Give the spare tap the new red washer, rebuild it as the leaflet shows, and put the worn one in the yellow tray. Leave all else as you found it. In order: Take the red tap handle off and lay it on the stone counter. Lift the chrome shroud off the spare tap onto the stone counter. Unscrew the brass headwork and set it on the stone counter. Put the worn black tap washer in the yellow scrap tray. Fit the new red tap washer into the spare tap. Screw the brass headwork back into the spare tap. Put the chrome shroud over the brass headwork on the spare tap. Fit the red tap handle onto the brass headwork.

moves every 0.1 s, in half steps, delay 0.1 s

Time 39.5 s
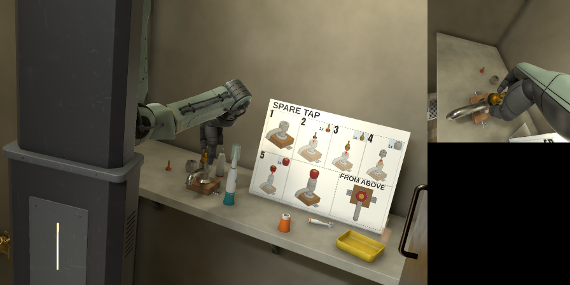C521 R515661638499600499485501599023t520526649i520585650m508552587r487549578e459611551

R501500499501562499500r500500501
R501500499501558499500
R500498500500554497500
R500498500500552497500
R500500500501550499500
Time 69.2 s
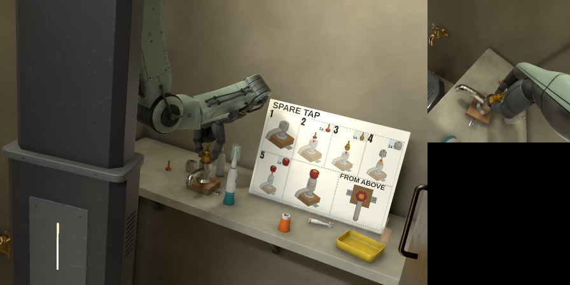C521 R514660638500600501414500551012t518533649i521575651m508554575r487552568e479606569

R501500501500504500500i500500499
R501500501500512500500t501496500i500503500
R500500500500528500500t501493500i499509499m500499506r500498505
R500500500500550500500t501492500i499511499m500499505r500497508
R501500499500572500500t501496501i499507500m500499509r500497508
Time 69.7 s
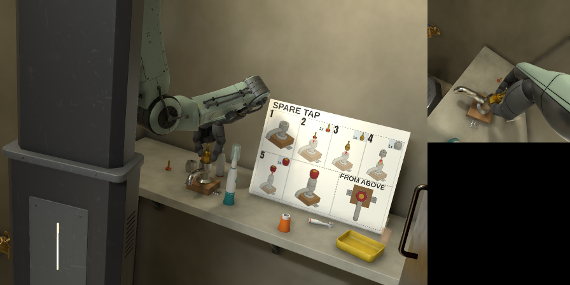C521 R514660638500600500421500561017t519530648i520579650m508553577r487551569e477607567

R501500499501584499500t500500501i499502500m500500507r500499507
R500500500501586499500m500500507
R500498500501582499500m500500503
R500498500501574499500i500499500m500500503r500500501
R501500499501568499500r500500501
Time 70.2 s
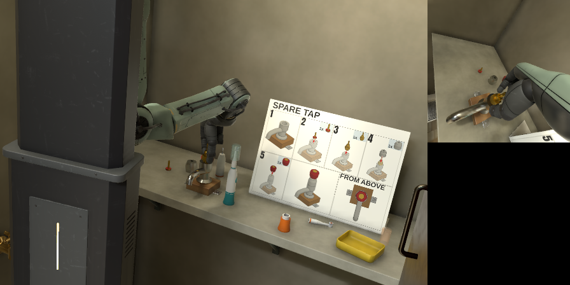C521 R515660638499600500483500598023t519527649i519586650m508552587r487548579e461611553

R501500499500562497500
R500500500500556497500
R500500500501554499500
R499500499501554499500
R500498500500552497500
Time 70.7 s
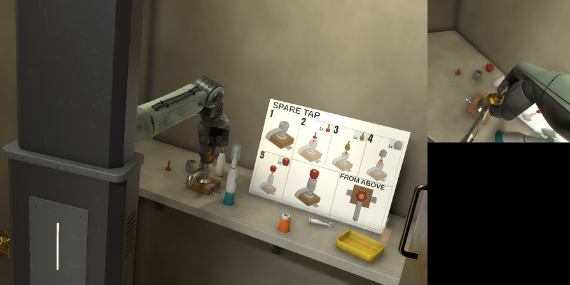C521 R515660638499600500540500592023t519527649i520586650m508552589r487548580e452610543

R500500500499550499500
R500500500500548500500
R500500500501548499500
R500500500500546497500
R500500500499530499500
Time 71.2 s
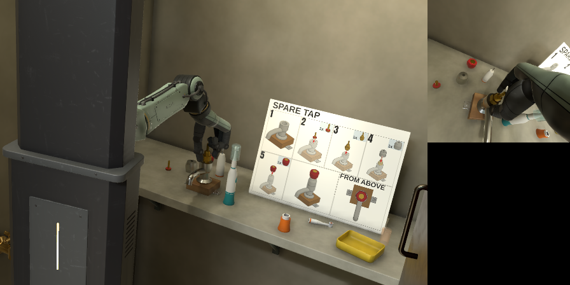C521 R515660637500600500578500563023t519527649i520586650m508552589r487548580e452610540

R500500500500512500500
hold
hold
Rt500503499
R499500501499498501500t500506499i500497500
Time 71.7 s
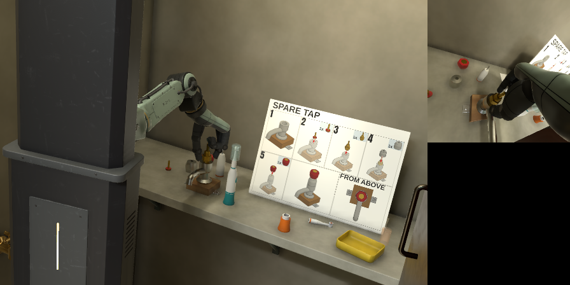C521 R515660637500600500586499552022t519527649i520586650m508552589r487548580e453610541

R499500501499496501500t500506500i500496501
R500500500500496500500i500496500
Rt500503500i500495500
R500500500500498500500t500504500i501493500
R500500500500496500500t500505500
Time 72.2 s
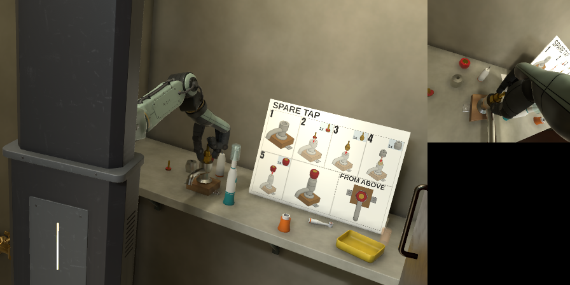C521 R515660637500600500584500554013t519534649i520580650m508552589r487548580e453610541

Rt500499500i501494500
R500500500500498500500t500501499i500498499
R500500500500494500500t501515496i502485496m500500499r500500498
R500500500500478500500t503529490i505473489m500500496r500500496
R500498500500462500500t504538485i507464484
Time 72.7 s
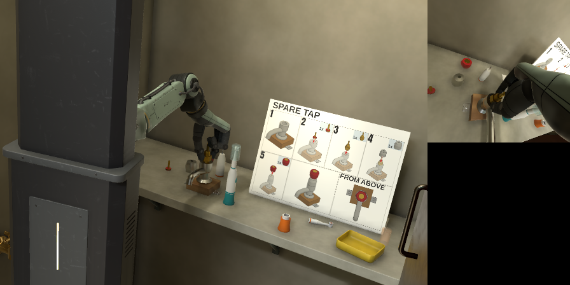C521 R515660637500600500581500559009t519536648i521576650m508552589r487548579e453610540

R500498500500454500500m500500496r500500496
R499498501500452500500m500500496r500500497
R500496500501450501500t505536485m500500496r500500497
R501496501501448501500m500500496r500501497
R501496501501448499500
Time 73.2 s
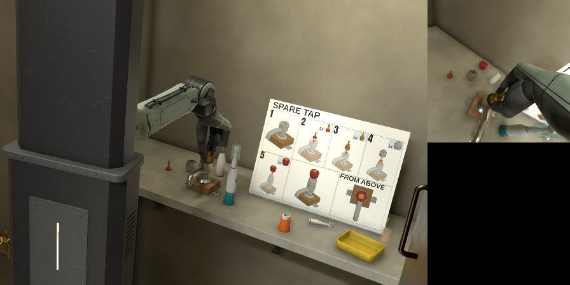C521 R515660638500600500548500588007t518537648i521575650m508552582r487548573e451610541

R500496500500448500500m500500496r500501497
R500496503500444500500
R500494503500438500500m500501497r500501497
R499494501500434500500
R499494501499440501500
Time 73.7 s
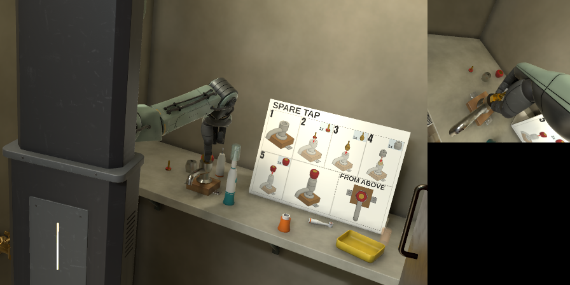C521 R515660638501600500495500600008t519537648i521575650m508553577r487550569e457611549

R499496501499450501500t506536485m500501499r500501499
R500500500499470501500
hold
hold
hold
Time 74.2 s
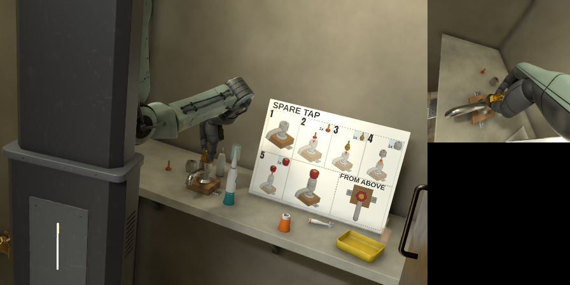C521 R515659638500600500465500594008t519537648i521575650m508554576r487551567e465610556

hold
R500486500
R500472500
R499464501
R492466500
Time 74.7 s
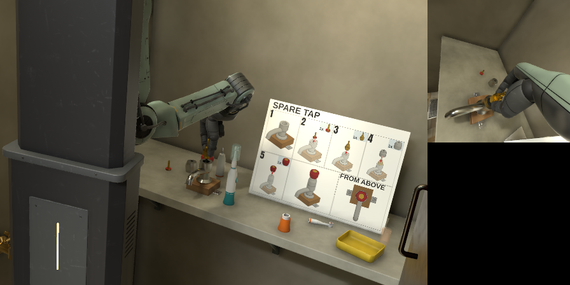C521 R515655638500600500466500594008t519537648i521575650m508554576r487551567e465610556

R468486505500498500500
R439512508500496500500
R424536510500494500500
R420550511500494500500
R425562511501496501500
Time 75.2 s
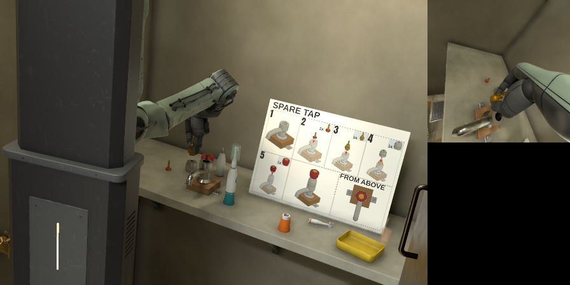C521 R501657640501600500462500593008t519537648i521575650m508554576r487551567e460611552

R434570508501496501500
R444574506501496501500
R453570505
R472560503
R490546502
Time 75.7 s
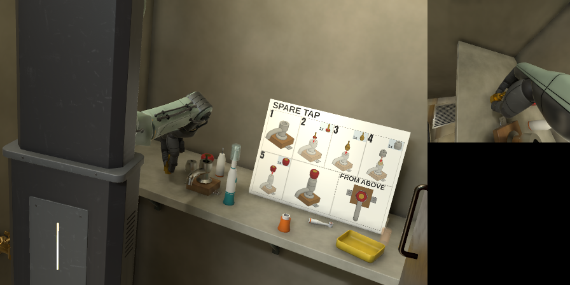C521 R485676642500600499459501591008t519537648i521575650m508554576r487551567e455610546

R499530501
R500518500
R500508500
hold
R500500500500498500500
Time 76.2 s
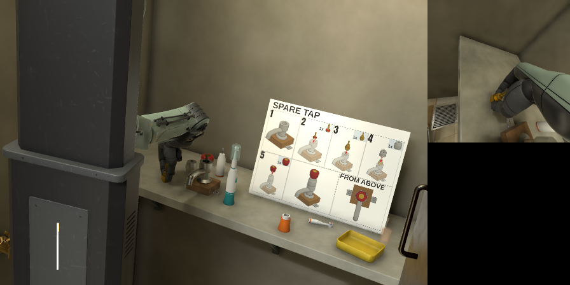C521 R485682643500600500460500592008t519537648i521575650m508554576r487551567e455610546

Rt508536485
hold
Rt505528490i505473489
R500500500500502500500t500510497i501491497
Rt499500500i500501500
